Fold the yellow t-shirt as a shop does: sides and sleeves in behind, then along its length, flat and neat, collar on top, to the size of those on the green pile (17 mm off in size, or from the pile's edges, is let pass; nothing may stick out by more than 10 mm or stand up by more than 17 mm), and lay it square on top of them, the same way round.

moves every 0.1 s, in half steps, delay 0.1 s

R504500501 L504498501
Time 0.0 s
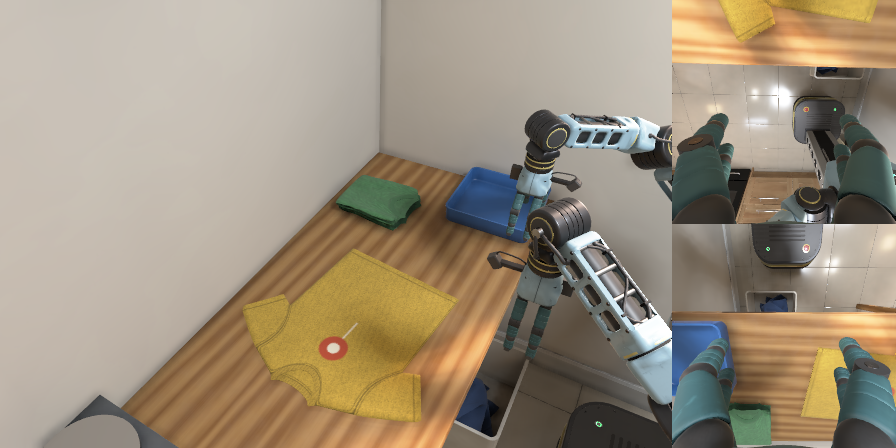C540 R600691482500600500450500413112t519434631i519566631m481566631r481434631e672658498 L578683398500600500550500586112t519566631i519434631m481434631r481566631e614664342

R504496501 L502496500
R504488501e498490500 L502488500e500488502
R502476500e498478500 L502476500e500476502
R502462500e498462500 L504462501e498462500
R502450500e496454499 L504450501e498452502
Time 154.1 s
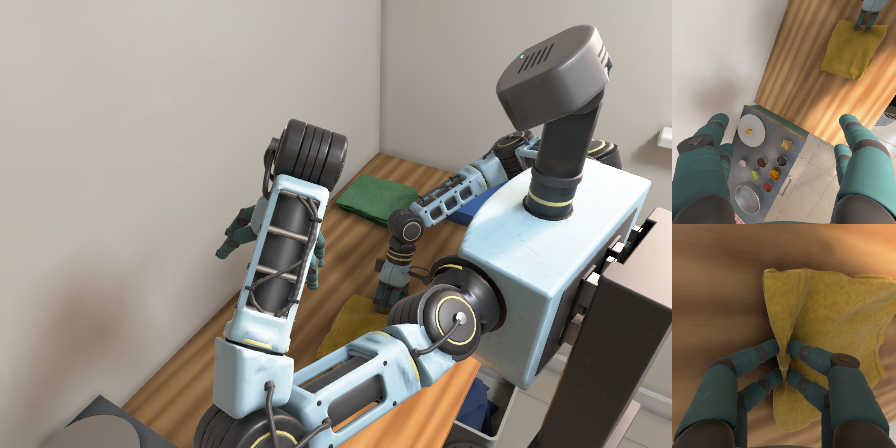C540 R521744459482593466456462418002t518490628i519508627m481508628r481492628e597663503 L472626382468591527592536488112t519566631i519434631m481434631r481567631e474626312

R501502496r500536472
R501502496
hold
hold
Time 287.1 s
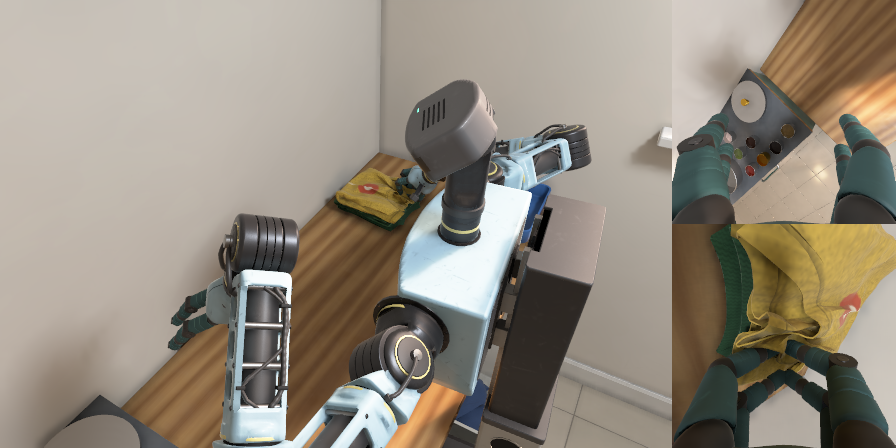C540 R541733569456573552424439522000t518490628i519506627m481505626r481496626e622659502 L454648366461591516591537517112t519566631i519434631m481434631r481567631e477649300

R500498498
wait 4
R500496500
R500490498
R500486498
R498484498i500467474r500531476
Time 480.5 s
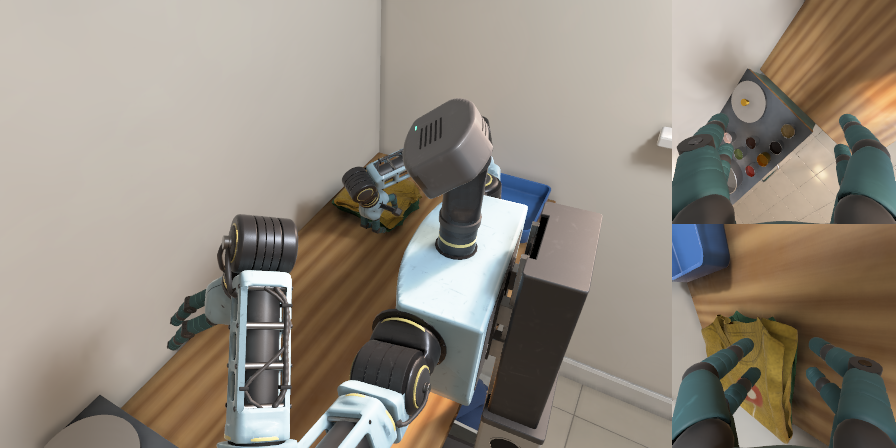C540 R522731535531583547452556433062t519459631i519537632m481536632r481462632e577668531 L454649366461591516592536517112t519566631i519434631m481434631r481567631e479649300

R512512514t500501500i500503500m500503500r500498500
R508510512t500501500
R506506509i500499500r500501500
R505504505
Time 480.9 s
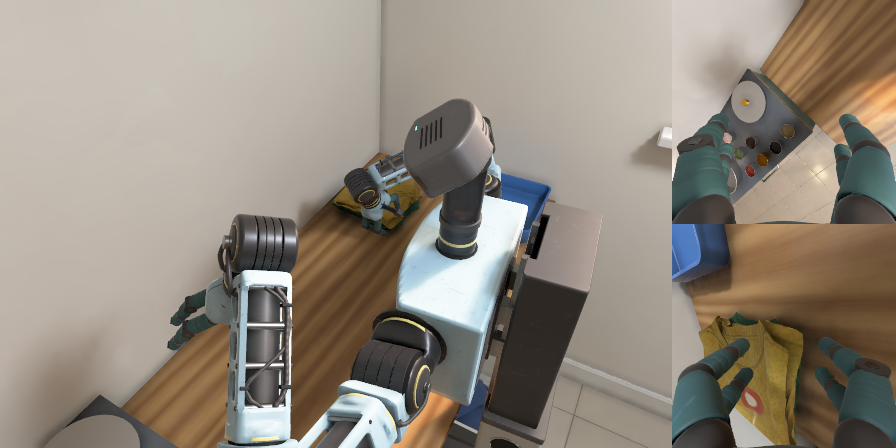C540 R524734538531583547452556433071t519457631i519543632m481543631r481457631e578669531 L454648366461591516592537517112t519566631i519434631m481434631r481567631e479649300

hold
hold
R502498500
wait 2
R502498500
R504498503
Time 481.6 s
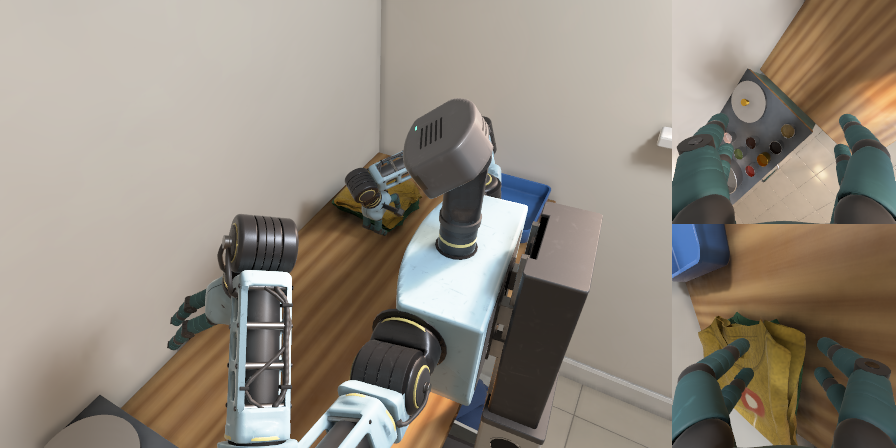C540 R524734538531583547452556433070t519457631i519543631m481543632r481457631e578669531 L454648366461591516592537517112t519566631i519434631m481434631r481567631e479649300

R505496505
R505496507
R505494507
R505494507
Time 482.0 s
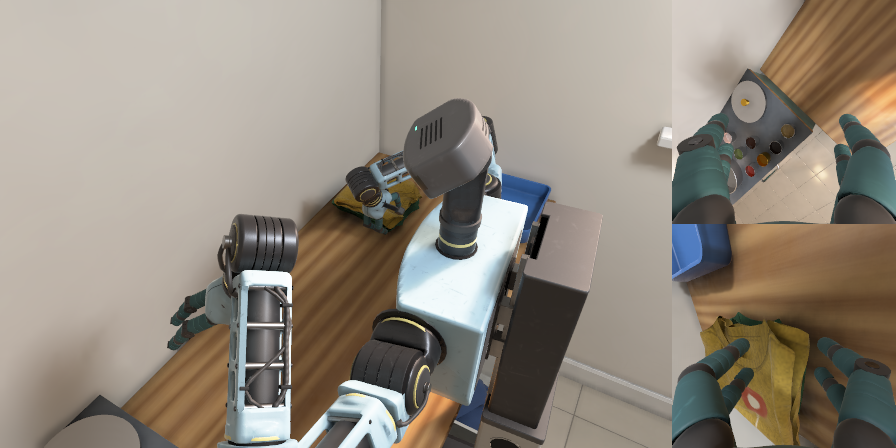C540 R525733539531583547452556433070t519457631i519543631m481543632r481457631e579668531 L454648366461591516592537517112t519566631i519434631m481434631r481567631e479649300

R507492507
R507492507502500502500
R507492507
R505492507
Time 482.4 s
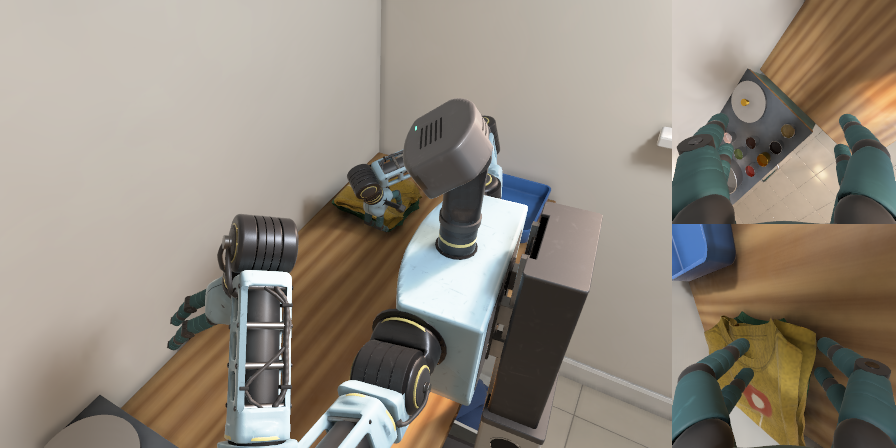C540 R525732541531583547452556433070t519457631i519543631m481543632r481457631e581668530 L454648366461591516592536517112t519566631i519434631m481434631r481567631e479649300

R505490507
R505488507
R505488507
R505488507
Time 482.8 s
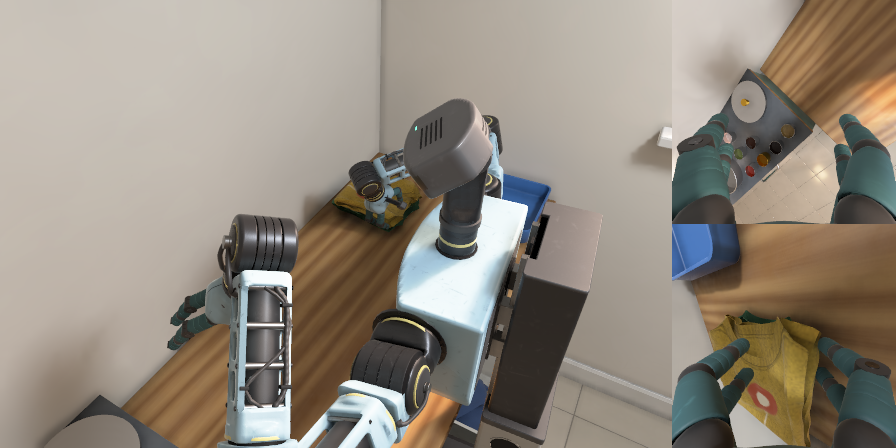C540 R526731542530583547451556433070t519457631i519543631m481543632r481457631e582668530 L454648366461591516592536517112t519566631i519434631m481434631r481567631e479649300

R507490507
R507490507
R507492507
R507492507
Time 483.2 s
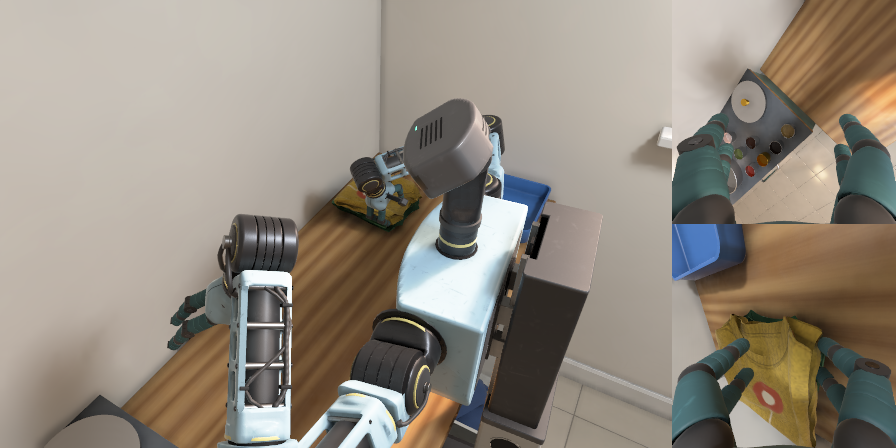C540 R527729543530583547451556433070t519457631i519543631m481543632r481457631e583667530 L454648366461591516592537517112t519566631i519434631m481434631r481567631e479649300

R508494510
R508496510
R508498510
R506498509
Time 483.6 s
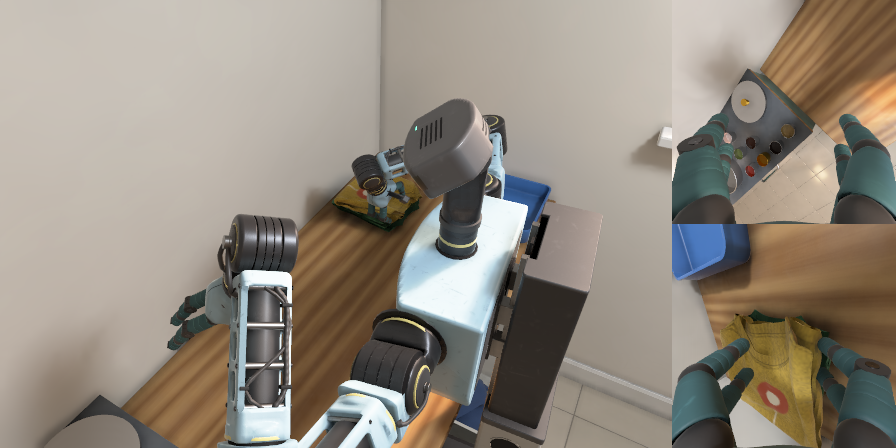C540 R528728545531583547451556433070t519457631i519543631m481543632r481457631e585667529 L454648366461591516592536517112t519566631i519434631m481434631r481567631e479649300

R506500509
R507500507
R507500507
R509498508
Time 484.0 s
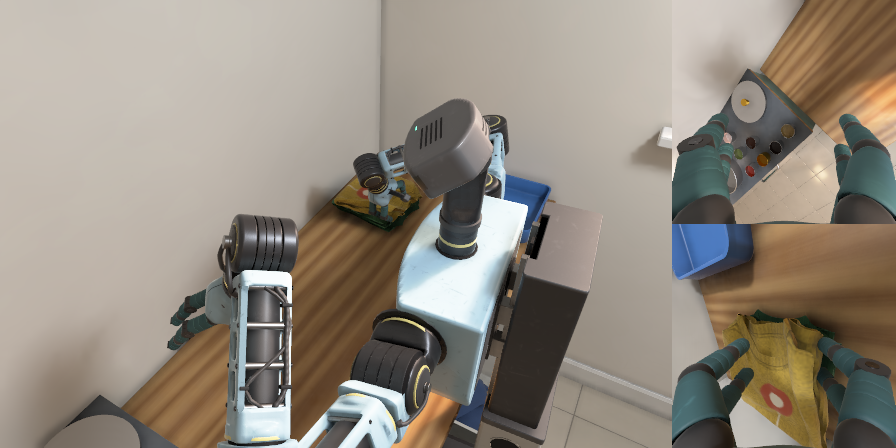C540 R529728547531583547451556433070t519457631i519543631m481543632r481457631e586667529 L454648366461591516592536517112t519566631i519434631m481434631r481567631e479649300

hold
hold
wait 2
R499500496
R497500491
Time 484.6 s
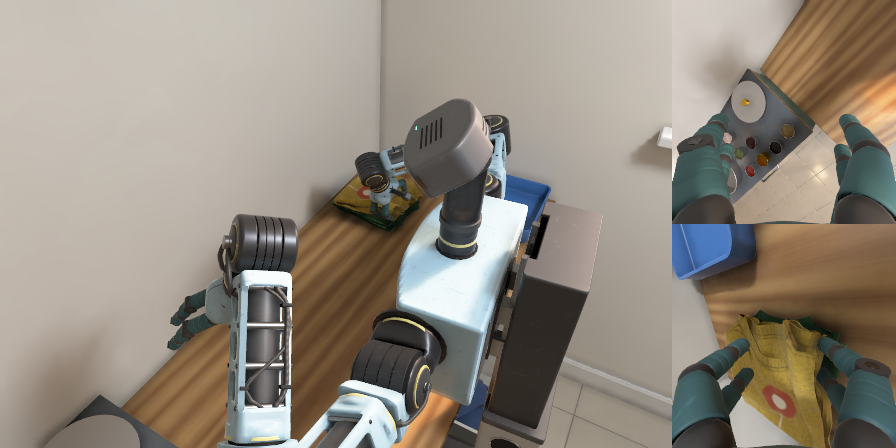C540 R529728548531583547451556433070t519457631i519543631m481543632r481457631e587667529 L454648366461591516592537517112t519566631i519434631m481434631r481567631e479649300

R494500487
R493498484498498500500
R491498482
R489498480
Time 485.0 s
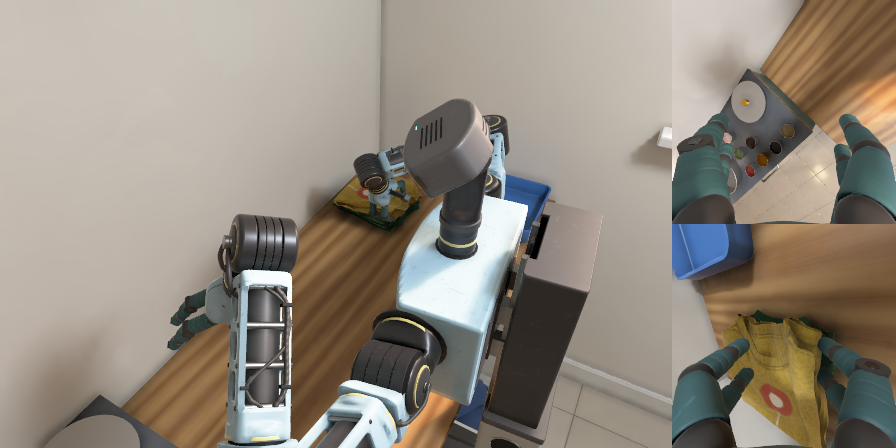C540 R528728546530583547452556433070t519457631i519543631m481543632r481457631e586667529 L454648366461591516592537517112t519566631i519434631m481434631r481567631e479649300

R486498477
R482500476
R478500478
R475500479
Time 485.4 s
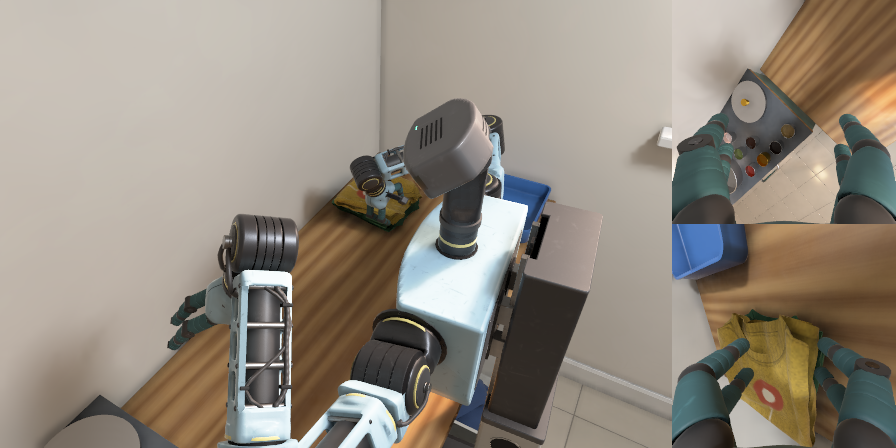C540 R526728543530583547452556432070t519457631i519543631m481543632r481457631e583667530 L454648366461591516592537517112t519566631i519434631m481434631r481567631e479649300

R477500484
R478500488
R477500494
R476500500500500500500
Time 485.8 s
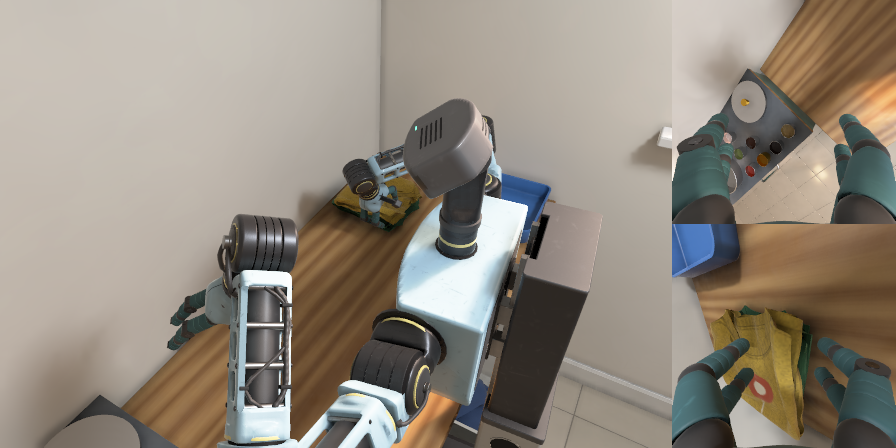C540 R522728540531583547452556432070t519457631i519543631m481543632r481457631e578668531 L454648366461591516592537517112t519566631i519434631m481434631r481567631e479649300

R477500504
R479500504
R483500505
R487500506
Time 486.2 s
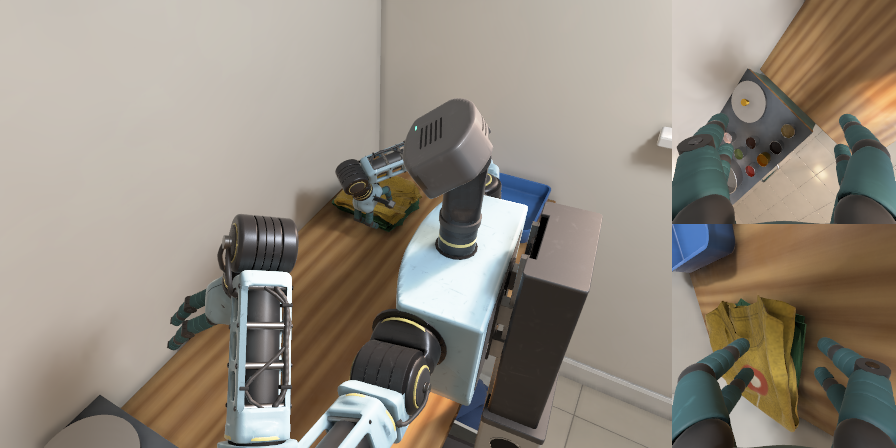C540 R517728540531583547452556432070t519457631i519543631m481543632r481457631e574668532 L454648366461591516592537517112t519566631i519434631m481434631r481567631e479649300

hold
R496498501
hold
hold
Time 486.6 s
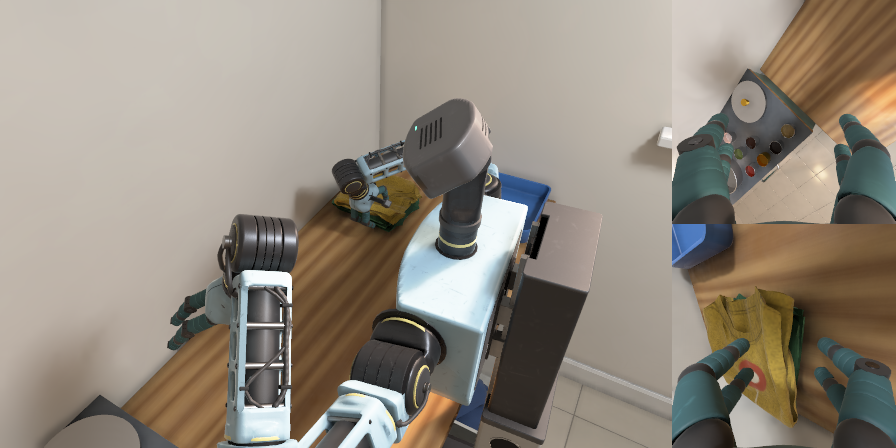C540 R516729541531583547452556432070t519457631i519543631m481543632r481457631e572669532 L454648366461591516592537517112t519566631i519434631m481434631r481567631e479649300

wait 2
R498500502
R493500505
R491502506
R491502506
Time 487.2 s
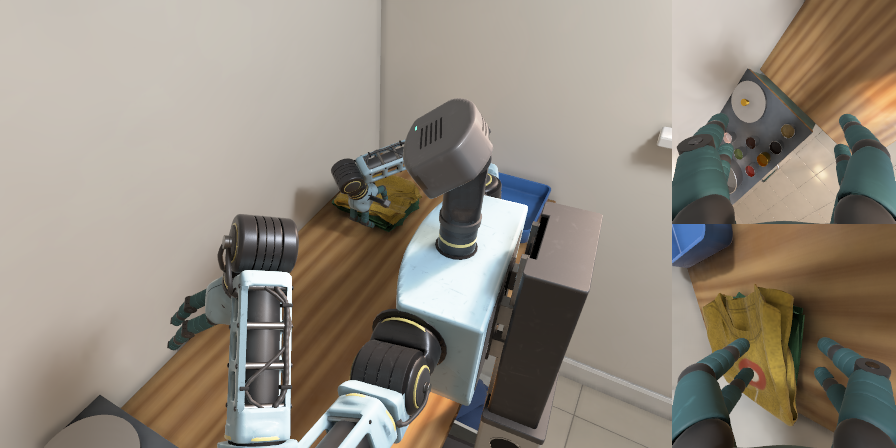C540 R515729541531583547452556432070t519457631i519543631m481543632r481457631e571669532 L454648366461591516592537517112t519566631i519434631m481434631r481567631e479649300

R491500506
R488500508e486494501
R488500508
R490500508
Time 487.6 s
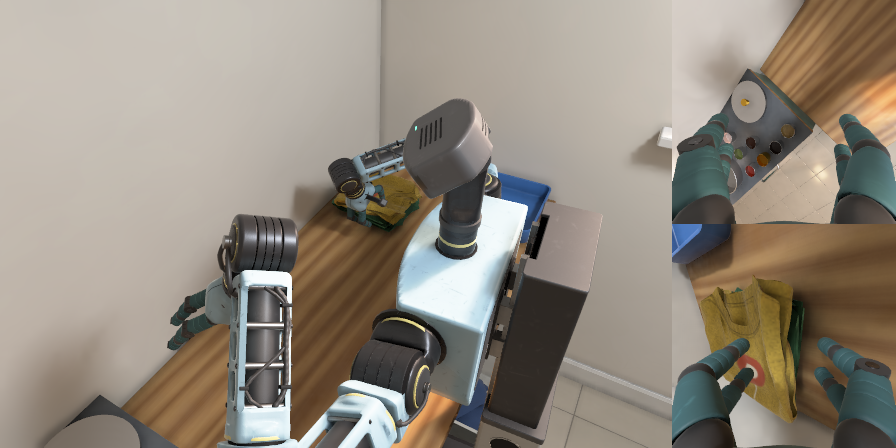C540 R513729542531583547452556432070t519457631i519543631m481543632r481457631e570669532 L454648366461591516592537517112t519566631i519434631m481434631r481567631e479649300

R490500508
R490502508
R490502508
R490502508
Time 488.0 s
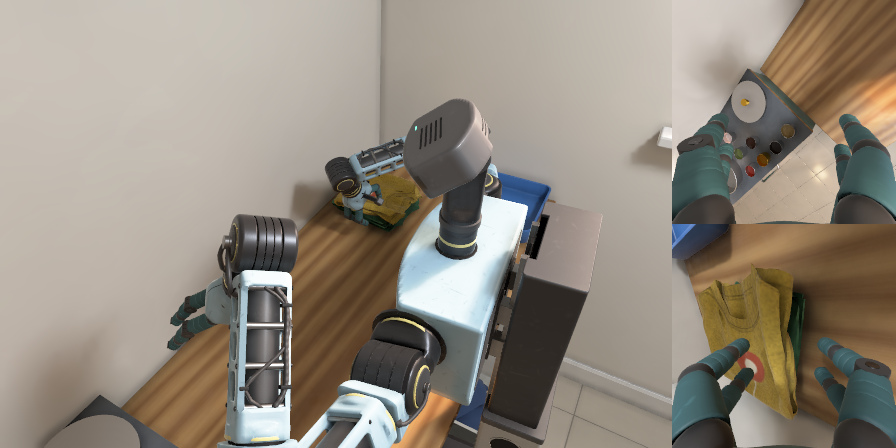C540 R511729544531583547452556432070t519457631i519543631m481543632r481457631e568668532 L454648366461591516592537517112t519566631i519434631m481434631r481567631e479649300

R492500509
R492500509
R492500509
R490500508
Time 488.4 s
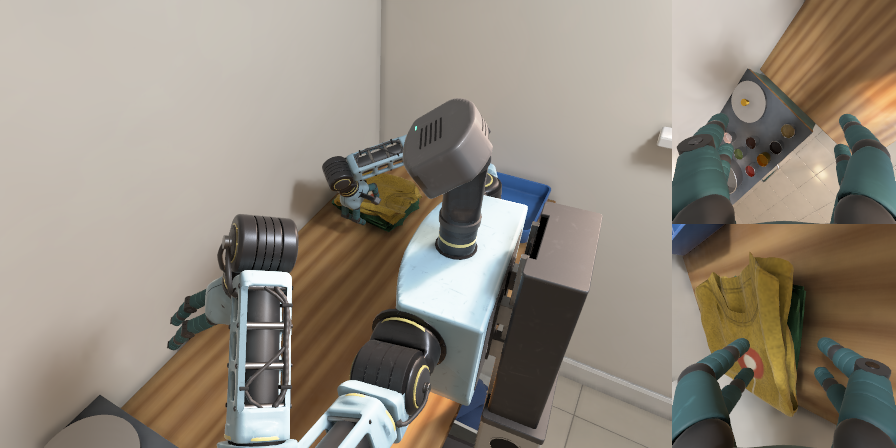C540 R509729546531583546452556432070t519457631i519543631m481543632r481457631e566668532 L454648366461591516592537517112t519566631i519434631m481434631r481567631e479649300

R490500508
R490500510502502500500
R492500511
R492500509
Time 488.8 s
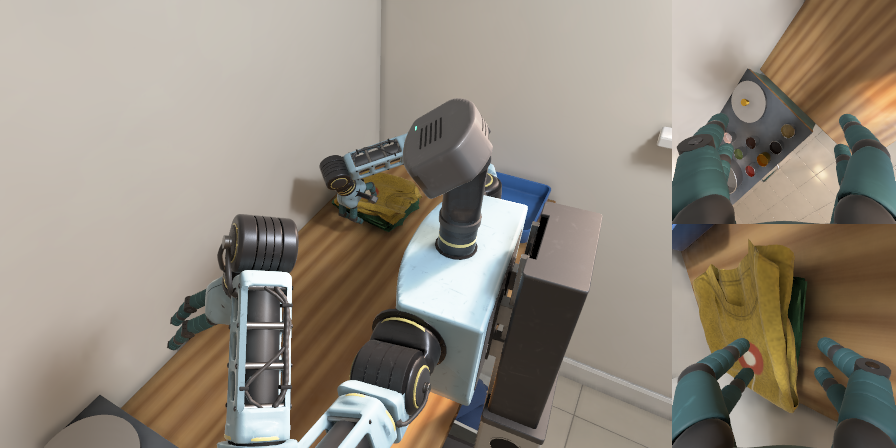C540 R507730547531583547452556432070t519457631i519543631m481543632r481457631e564668532 L454648366461591516592537517112t519566631i519434631m481434631r481567631e479649300

R492500509
R492500511
R492500511
R494500511
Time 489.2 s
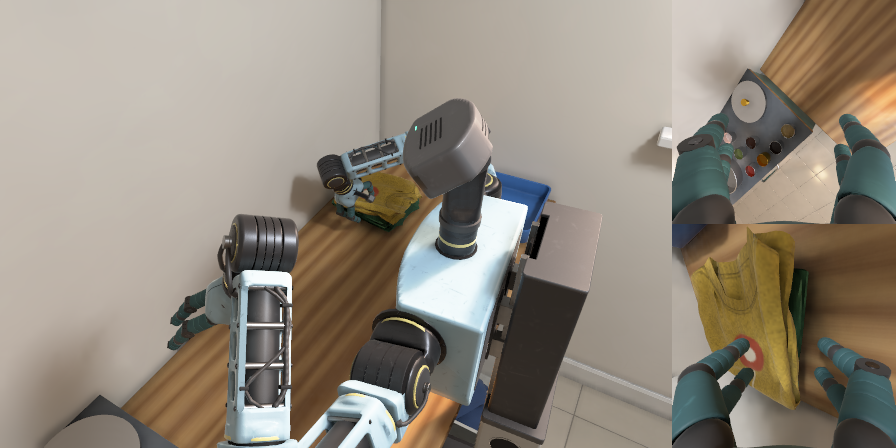C540 R505730549531583547452556433070t519457631i519543631m481543632r481457631e563669532 L454648366461591516592537517112t519566631i519434631m481434631r481567631e479649300

R494500511
R494500511
R494500511
R494500511
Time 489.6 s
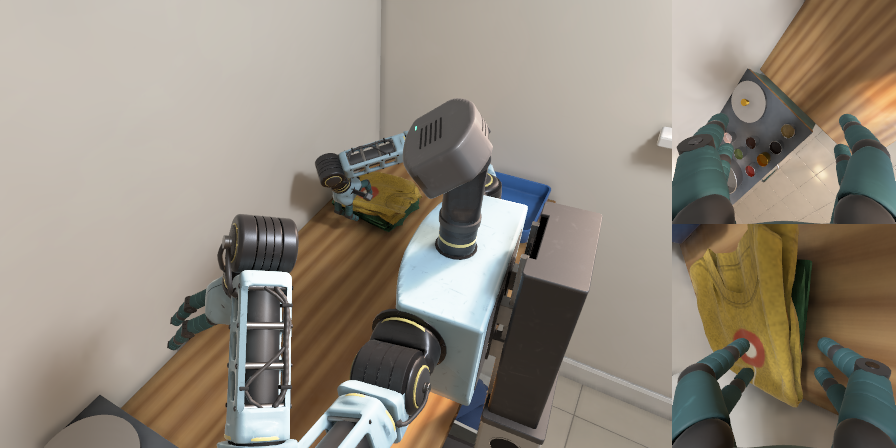C540 R504730551531583547452556433070t519457631i519543631m481543632r481457631e562669532 L454648366461591516592537517112t519566631i519434631m481434631r481567631e479649300

R494500513
R496500513
R496500513
R497500514
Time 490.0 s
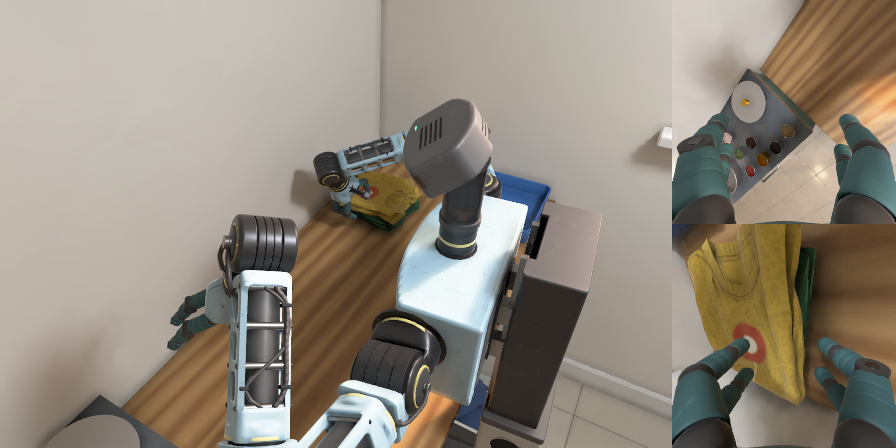C540 R503730553531583547452556433070t519457631i519543631m481543632r481457631e561669532 L454648366461591516592537517112t519566631i519434631m481434631r481567631e479649300

R500500512
R502498513
R504496513
R504494513
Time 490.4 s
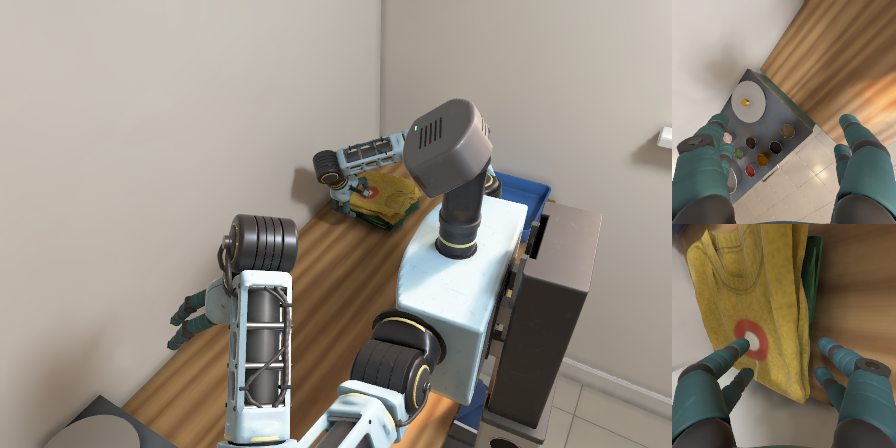C540 R502731556531583547452556433070t519457631i519543631m481543632r481457631e560669532 L454648366461591516592537517112t519566631i519434631m481434631r481567631e479649300

R504494511
R506494511
R506494509
R506494509
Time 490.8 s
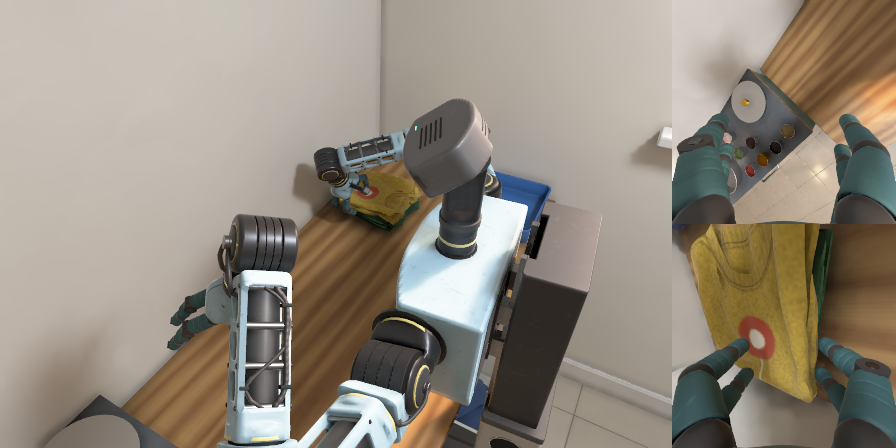C540 R503730558531583547452556433070t519457631i519543631m481543632r481457631e561669532 L454648366461591516592537517112t519566631i519434631m481434631r481567631e479649300

R507494507
R507494507
R507496507
R507496507
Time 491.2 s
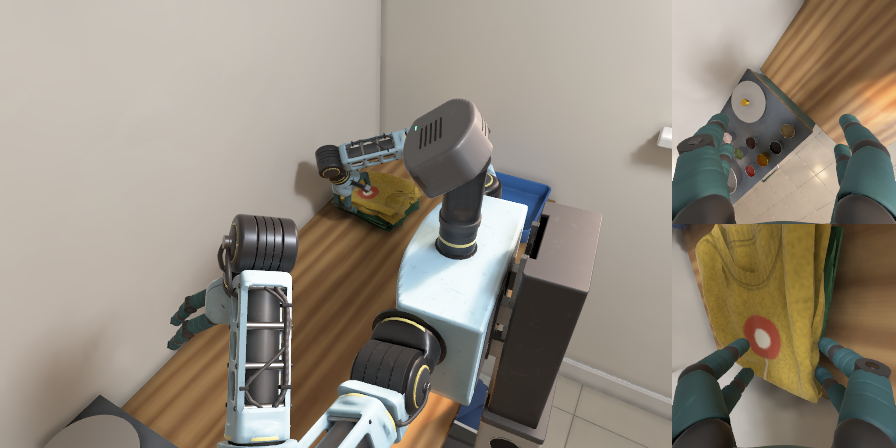C540 R504729560531583547452556433070t519457631i519543631m481543632r481457631e562668532 L454648366461591516592536517112t519566631i519434631m481434631r481567631e479649300

R507498507
R506498509
R508498510
R509498508
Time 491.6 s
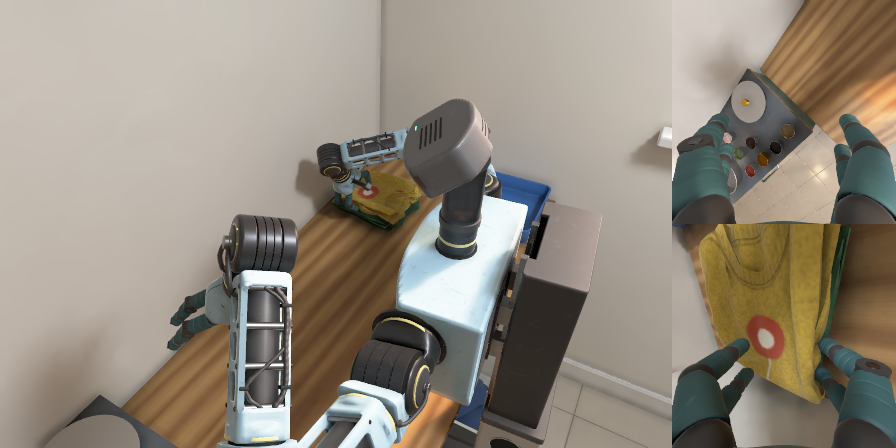C540 R504728561531583547452556433071t519457631i519544631m481543632r481457631e563668532 L454648366461591516592536517112t519566631i519434631m481434631r481567631e479649300

R509498508
R507498505
R507500507
R505500505
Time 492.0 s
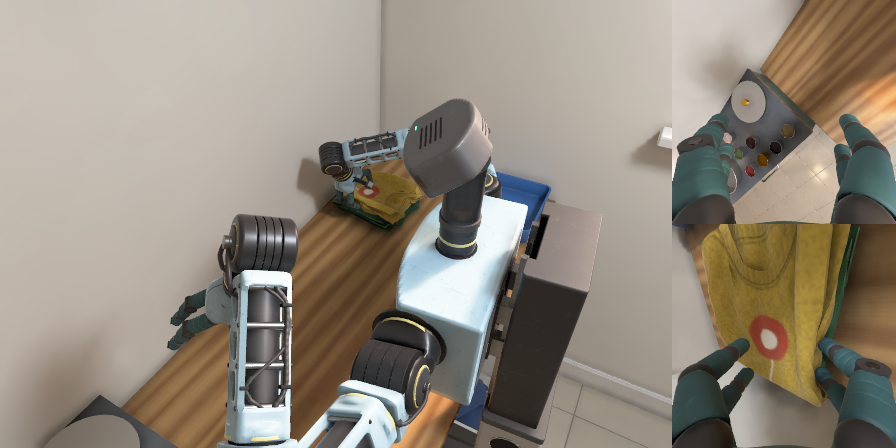C540 R506728562531583547452556433071t519457631i519543631m481543632r481457631e564668532 L454648366461591516592537517112t519566631i519434631m481434631r481567631e479649300

hold
hold
R502498500
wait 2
R500500498
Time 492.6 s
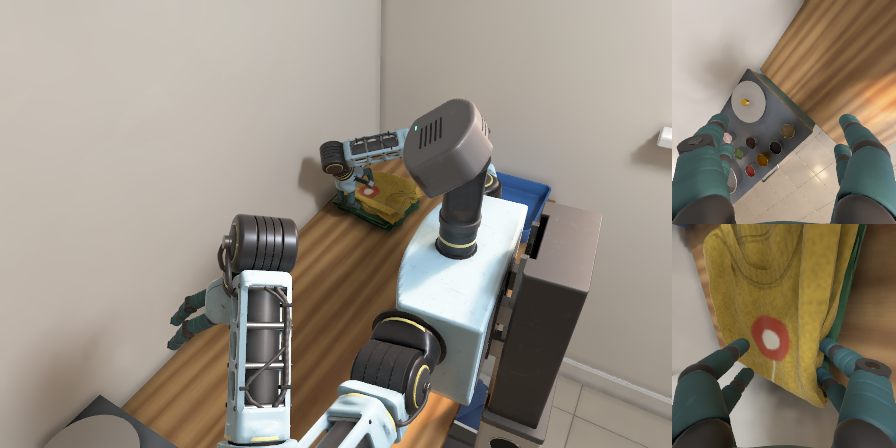C540 R506728563531583547452556433071t519457631i519543631m481543632r481457631e564668532 L454648366461591516592537517112t519566631i519434631m481434631r481567631e479649300

R499500494
R497498491
R496498489
R496498487
R495498485498500500500
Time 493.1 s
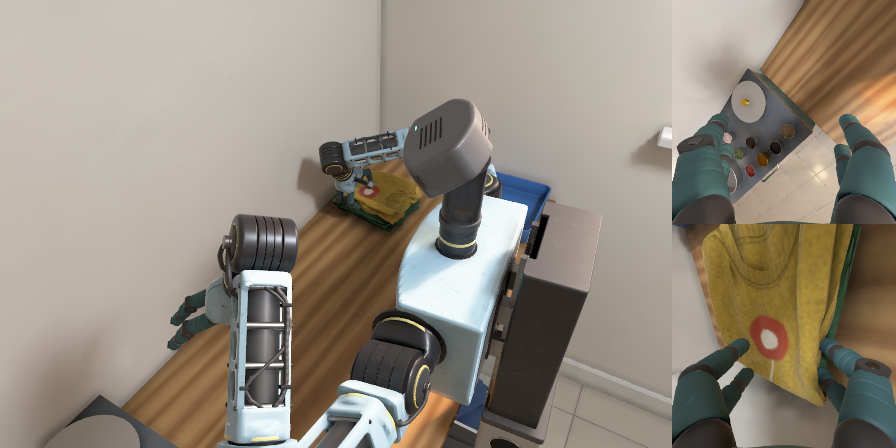C540 R506728562531583547452556433070t519457631i519543631m481543632r481457631e564668532 L454648366461591516592537517112t519566631i519434631m481434631r481567631e479649300

R493496482
R492496478
R491494474
R491494472
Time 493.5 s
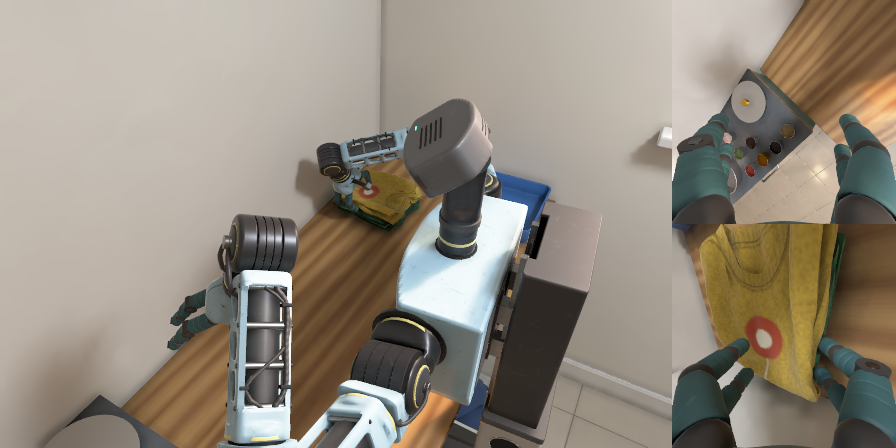C540 R504728560531583546452556432070t519457631i519543631m481543632r481457631e562668532 L454648366461591516592537517112t519566631i519434631m481434631r481567631e479649300

R494490475497500504500
R500490480493500507500
R507486483486500510500
R513486484481500513500
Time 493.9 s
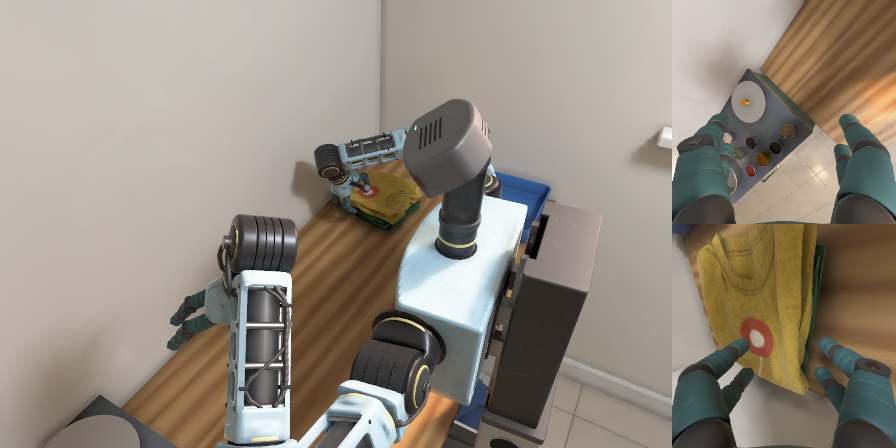C540 R503727555530584545451554432070t519457631i519543631m481543632r481457631e562668532 L454648366461591516592536517112t519566631i519434631m481434631r481567631e479649300

R519482485479500514500
R521480486479500514500
R523480486481498513500
R523480486481500513500
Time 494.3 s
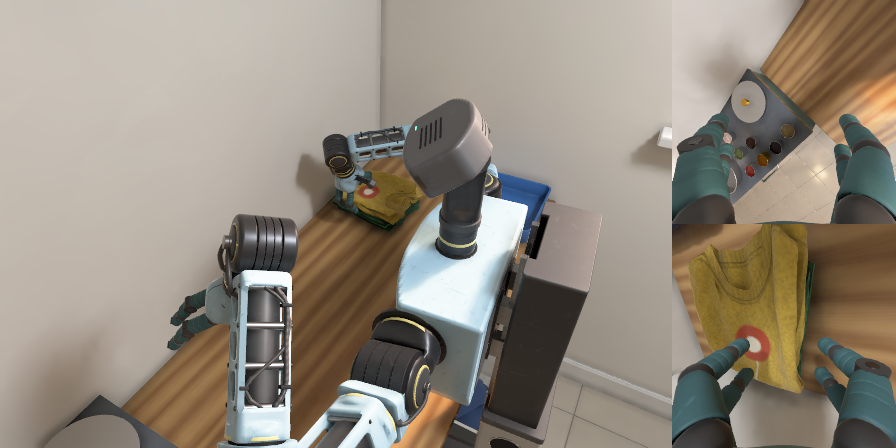C540 R505724553523591535447542426070t519457631i519543631m481543632r481457631e569667532 L454648366461591516592536517112t519566631i519434631m481434631r481567631e479649300

R523480486484500511500
R523482486486500510500
R521484487488500508500
R518488491491500506500
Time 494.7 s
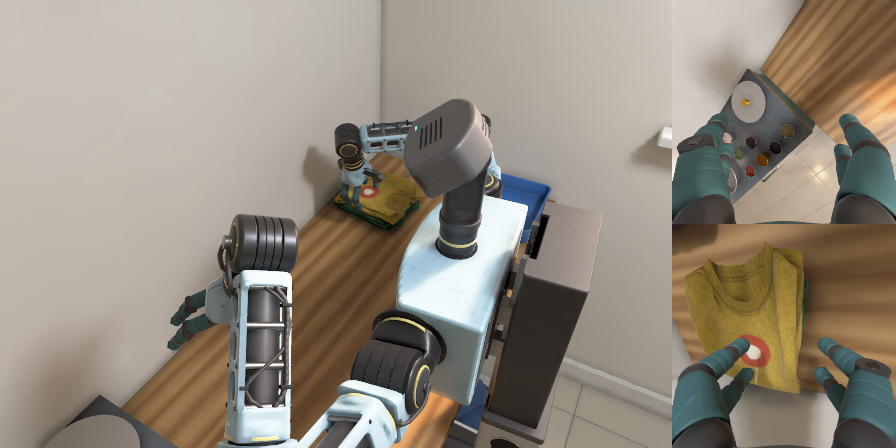C540 R509721550516595526445531422070t519457631i519543631m481543632r481457631e576666531 L454648366461591516592536517112t519566631i519434631m481434631r481567631e479649300

R511490494493500505500
hold
hold
hold
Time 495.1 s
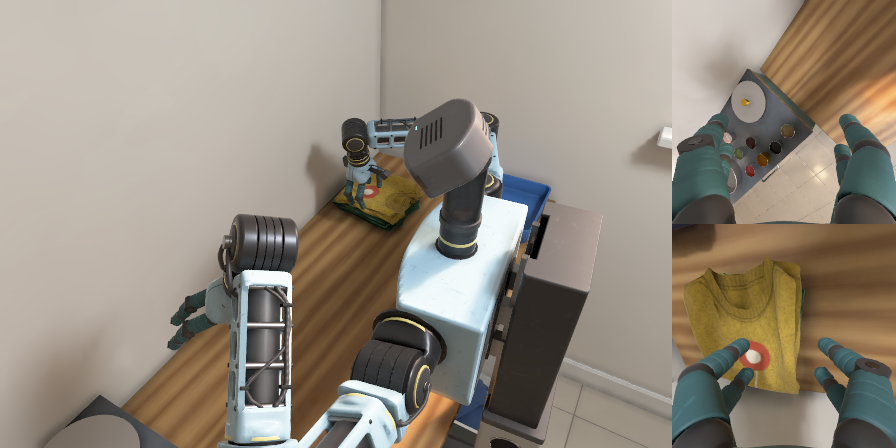C540 R511720549513597522444526421070t519457631i519543631m481543632r481457631e580665531 L454648366461591516592537517112t519566631i519434631m481434631r481567631e479649300

hold
R502502500502500498500
R500502500503500496500t500504500i500496500m500497500r500504500
R498504502505500495500t500509500i500487499m500488499r500513499
R496504501507500495500t500504500i500496500m500497500r500504500
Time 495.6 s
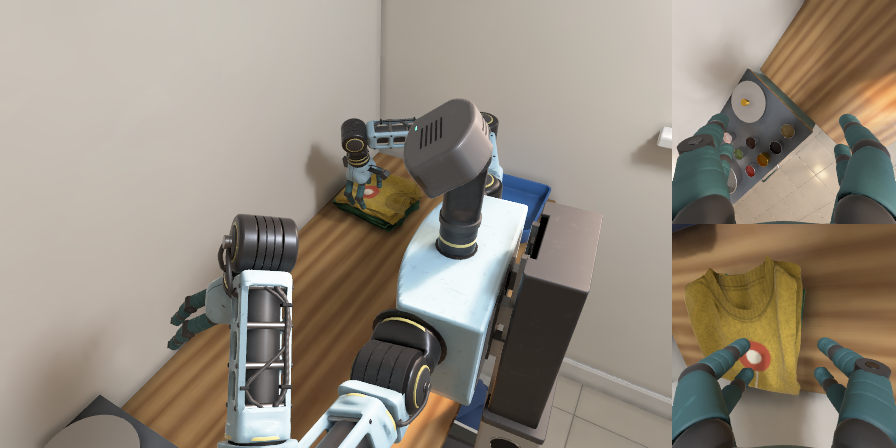C540 R511720549514596523444527421067t519458631i519542631m481542632r481458631e579665531 L454648366461591516592537517112t519566631i519434631m481434631r481567631e479649300

R494506501509500494500t500504500i500496500m500496500r500504500
R493506503512500492500t500509499i500488498m500488498r500512498
R493506503514500492500t500505500i500496500m500495500r500504500
R491508503514500492500t500508499i500487498m500488498r500513498
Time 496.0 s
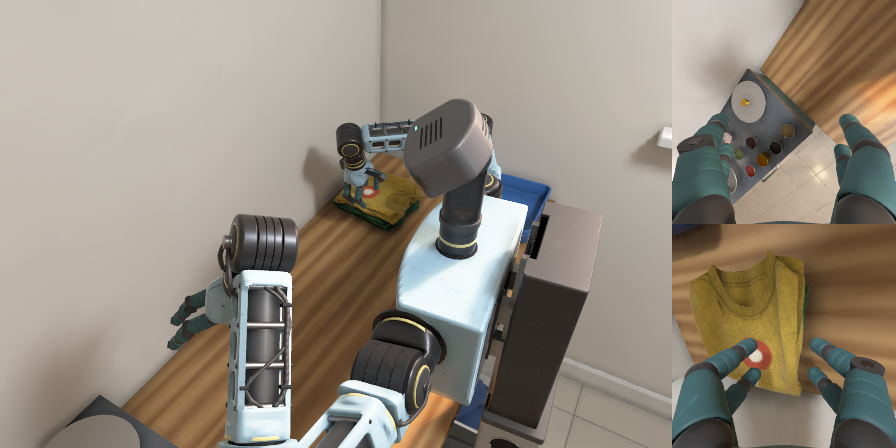C540 R510721550518594528446533423048t519467631i519532631m481532631r481469631e576666531 L454648366461591516592537517112t519566631i519434631m481434631r481567631e479649300

R493508503514500490500t500518495i500473492m500474492r500527492
R493510503514500490500t500504499i500494499m500494499r500506499e471498505
R493510503514500490500t500513497i500482495m500481495r500518495
R491508503514500490500t500498502i500503502m500502502r500497502
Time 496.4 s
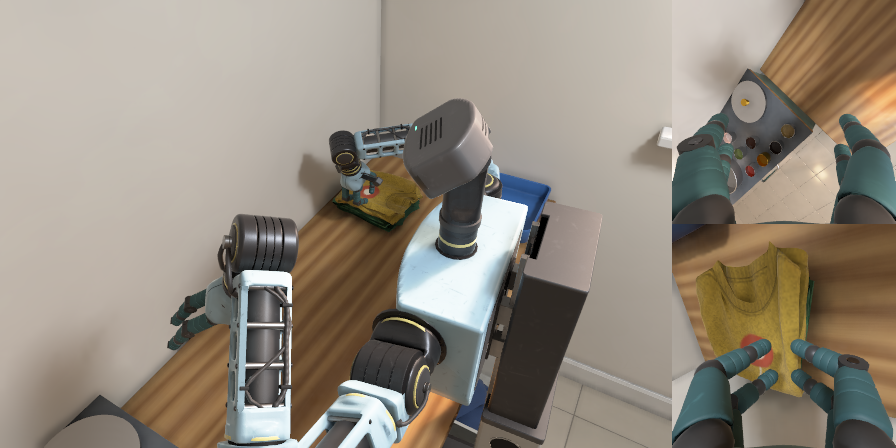C540 R508723551523591536448542426021t519478629i519516628m481516628r481485628e572666532 L454648366461591516592537517112t519566631i519434631m481434631r481567631e479649300

R491508504514500490500t500509499i500489497m500489497r500511497
R491508504514500490500t500499503i500506504m500506504r500494504
R491508503514500490500t500501502
R493508503514500492500t500501500i500499501m500498501r500501501
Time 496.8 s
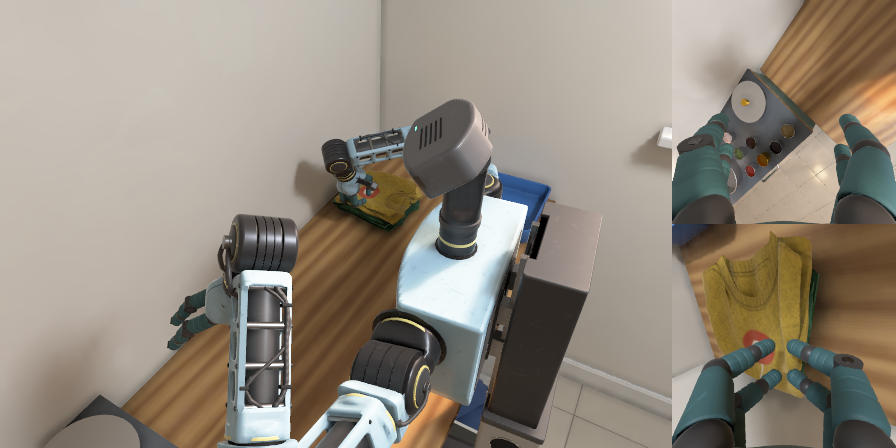C540 R506724552529586543450551430013t519483630i519512628m481512629r481488628e567667532 L454648366461591516592537517112t519566631i519434631m481434631r481567631e479649300

R495508503512500492500t500509496i500487495m500487495r500513495
R496506501509500494500t500500501i500503501m500502501r500497501
R496504501509500496500t500497502m500507502
R498504502507500495500
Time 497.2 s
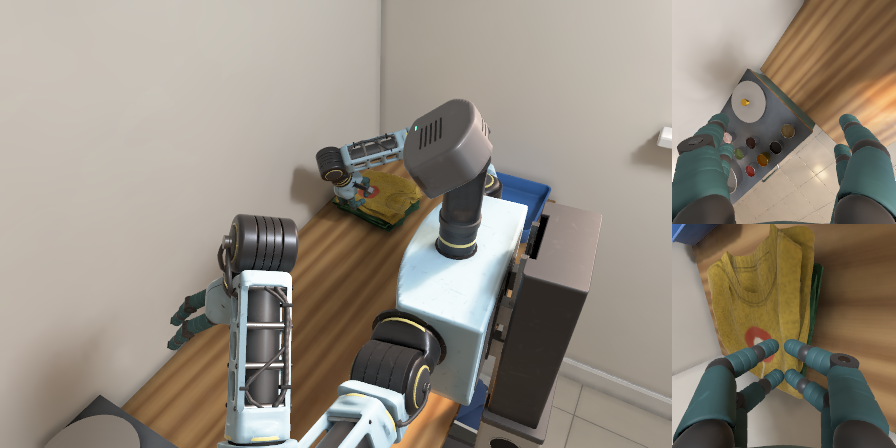C540 R505725552532581548453558434008t519486630i519510628m481510629r481490628e563667532 L454648366461591516592537517112t519566631i519434631m481434631r481567631e479649300

hold
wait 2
R500500498
R500502498
R500504498
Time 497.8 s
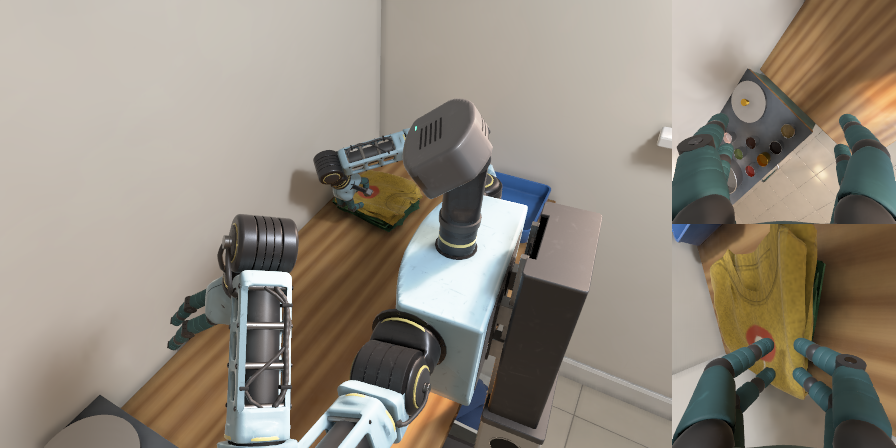C540 R505726553534580550454561435019t519482631i519518631m481518631r481482631e561668532 L454648366461591516592537517112t519566631i519434631m481434631r481567631e479649300

R502506498
R502508498
R502510500
R502510500500500502500
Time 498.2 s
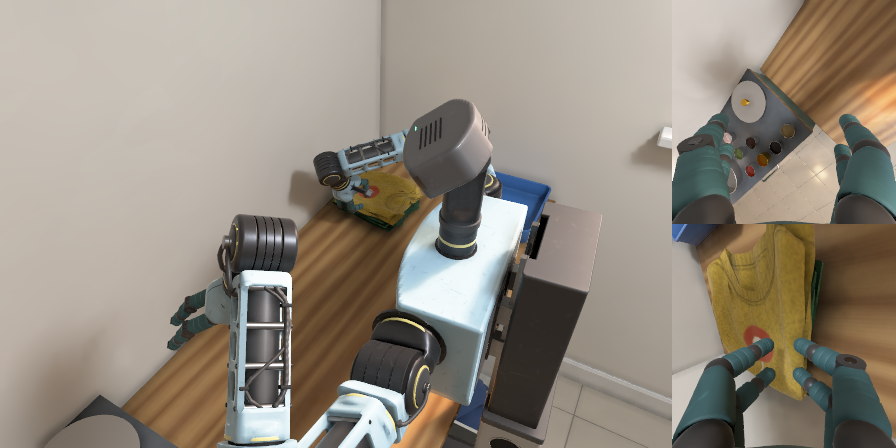C540 R505727552534580550454560435019t519482631i519518631m481518631r481482631e561668532 L454648366461591516592536517112t519566631i519434631m481434631r481567631e479649300

R502512500
R502512498
R500512498
R500510498
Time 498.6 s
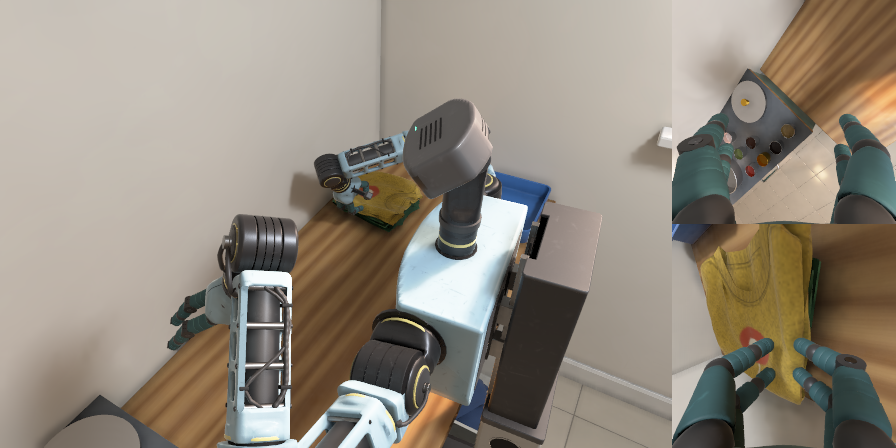C540 R505729553533580550454560435019t519482631i519518631m481518631r481482631e561669532 L454648366461591516592536517112t519566631i519434631m481434631r481567631e479649300

R500510498
R502510500
R502508500
R502506500
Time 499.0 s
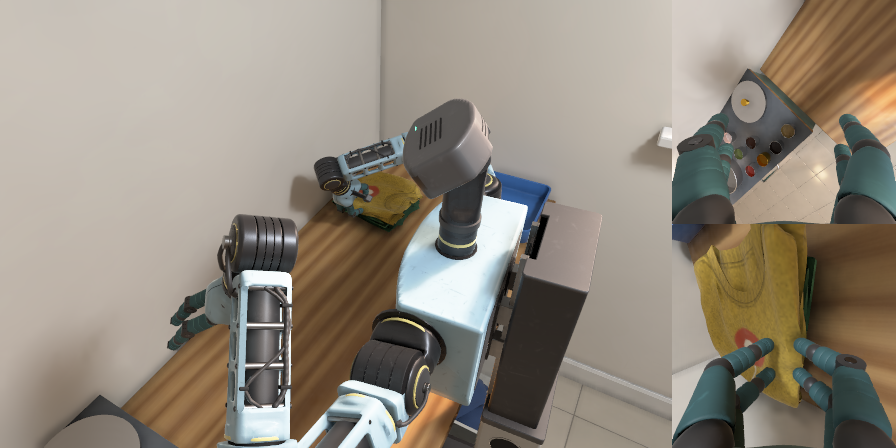C540 R505731552533580550454560435019t519482631i519518631m481518631r481482631e561669532 L454648366461591516592536517112t519566631i519434631m481434631r481567631e479649300

R502506498500500502500
R502504500495500505500
R504504503488500510500
R506502503484500511500
